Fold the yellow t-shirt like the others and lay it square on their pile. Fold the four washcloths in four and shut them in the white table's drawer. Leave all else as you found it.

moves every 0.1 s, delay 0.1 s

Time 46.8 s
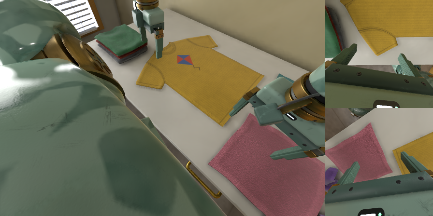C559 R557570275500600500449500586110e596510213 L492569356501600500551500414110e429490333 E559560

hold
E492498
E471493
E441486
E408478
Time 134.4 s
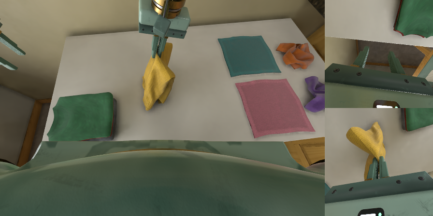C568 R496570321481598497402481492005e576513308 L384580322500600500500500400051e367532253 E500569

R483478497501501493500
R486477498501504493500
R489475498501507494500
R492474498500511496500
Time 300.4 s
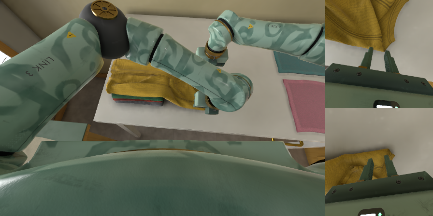C568 R550619339501600505600500490030e608549296 L543619300502597525600500490030e476545304 E500569

L500503500
hold
hold
R500502500 L499503500
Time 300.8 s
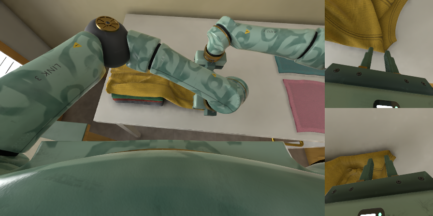C568 R550620339501600505600500490030e608549296 L543620300503597525600500490030e476547303 E500569

R500506500 L497506501501500500500
R500508499 L496507501
R501507498 L497506501
R501504499 L498504501
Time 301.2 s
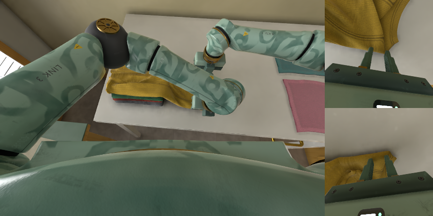C568 R550623339501600505600500490030e608551296 L542623300503596526600500490030e475548303 E500569

L499502500
hold
hold
hold
R499501499 L500500500
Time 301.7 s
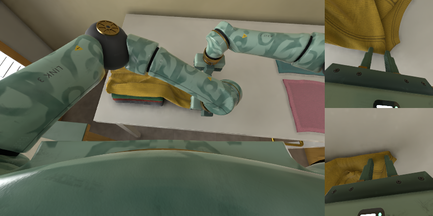C568 R551624339501600505600500490030e608551296 L542624300503596526600500490030e475549303 E500569

R499502500 L500501500
R500502500 L500502500
R500502500 L500502500
R500503499 L500502500
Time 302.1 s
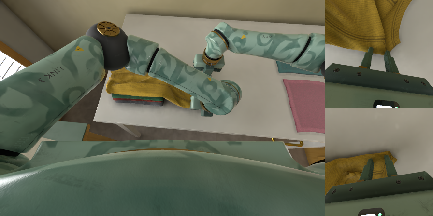C568 R550625339501600505600500490030e607552296 L542624301503596526600500490030e475549303 E500569

R500503499 L500502500
R500502500
R500502500 L500501500
hold
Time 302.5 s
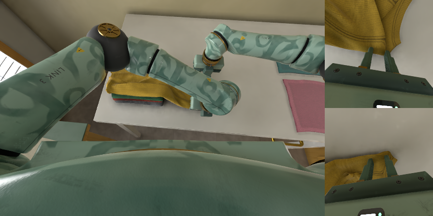C568 R550626339501600505600500490030e607552296 L542625301503596526600500490030e475550303 E500569

hold
L500500500
hold
R500501499500500500490 L500500500500500500490
R500501499500500500490 L500500500500500500490
R500502500500500500490 L500501500500500500490
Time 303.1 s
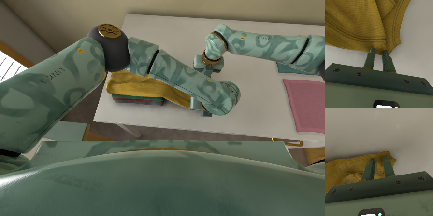C568 R550626339500600506600500490020e607553296 L542625301503596526600500490020e475550303 E500569

R501502500499500500490 L500502501500500500490
R501502499499500500490 L500502501500500500495
R500502500500500500490 L500502501500500500495
R501502500500500500494
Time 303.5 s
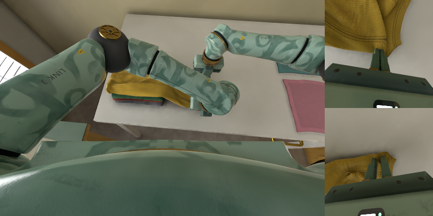C568 R550626339500600505600500490012e607553296 L542626301503596526600500490001e475551303 E500569

R501502499500500500494 L500501500
L500502500
hold
L500501500
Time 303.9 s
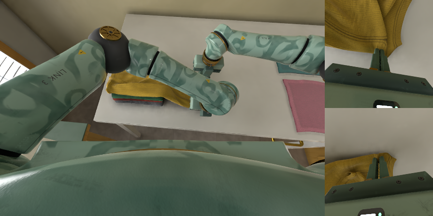C568 R550626339500600505600501490006e607553296 L542627301503596526600500490001e475551303 E500569

R501502500500500499490
L500502500
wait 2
R501503500
hold
R501502499
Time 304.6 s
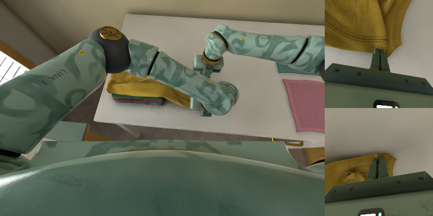C568 R550626339500600506600500491004e607553296 L542627301503596526600500490001e475551303 E500569

hold
L500502500
hold
hold
hold
hold
hold
hold
hold
R501503500
hold
R501502500
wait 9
R501503500
L500503501
hold
R501502500 L500502500
hold
R501503500
hold
hold
hold
R501502499
hold
hold
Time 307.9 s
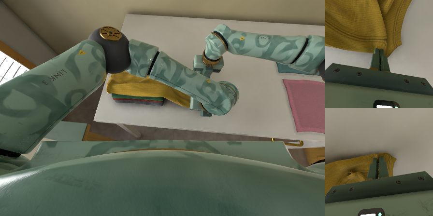C568 R550626339500600506600500491004e607553296 L542627301503596526600500490001e475551303 E500569

R501503500
hold
hold
R501502500
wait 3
R501503500
hold
hold
R501502500
hold
hold
L500498500498500500535
L500494501497500501500
L499491501494500501500
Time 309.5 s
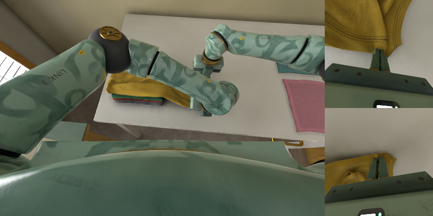C568 R550626339500600505600500491004e607553296 L542626301503597525600500490027e475550303 E500569

L498489500492500501500
L498492500490500501500
L498497500489500501500
L499503500
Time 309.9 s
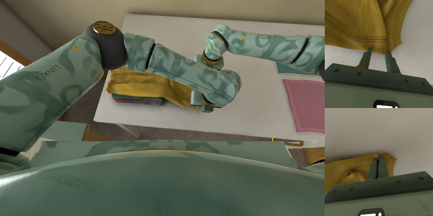C568 R550626339500600505600500491004e607553296 L542623301501599513600500490036e473550304 E500569

L499505500
L500504499
hold
hold
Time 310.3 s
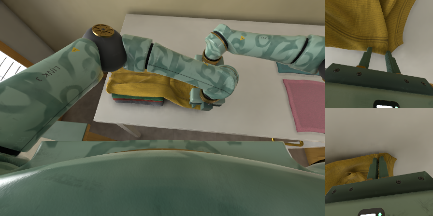C568 R550626339500600505600500491004e607553296 L541624301501600509600500490036e472551304 E500569

hold
L500500500
L500501500
L500502500
L500503500
L500503500
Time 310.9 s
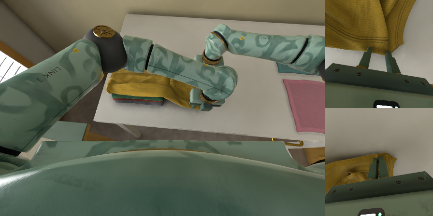C568 R550626339500600505600500491004e607553296 L541625301501600509600500490036e472552304 E500569

L500502500
L500502500
L500503500
hold
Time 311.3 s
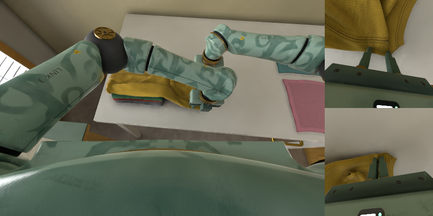C568 R550626339500600505600500491004e607553296 L541626301501600509600500490036e473553304 E500569

hold
hold
L500501500499500500490
L500501501499500500490
L500501501500500500490
